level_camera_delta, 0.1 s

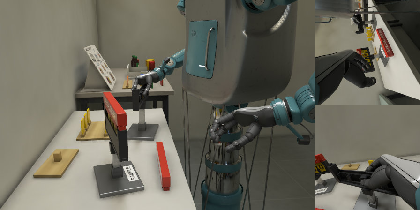R -76 271 1208, -10 57 -81, -99 -2 12, 12, tips 14 33 125, 20 60 125, 4 60 126. L 159 272 646, -75 58 -32, 49 17 -85, 33, tips 15 -23 124, 21 -71 125, 4 -71 125. Base. Camera 1216, 0 26 97, 100 1 0

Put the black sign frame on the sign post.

R500505500500500500488t502521493i500488495m501493497 L500500500500500500501t500500500i500500500m500500500 B500500500
